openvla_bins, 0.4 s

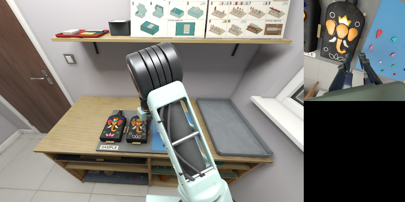R -32 180 754, -1 77 64, 86 -33 40, 27. Base. Camera 734, 0 -77 -64

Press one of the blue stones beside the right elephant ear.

170 154 115 128 210 195 50 128 128 128
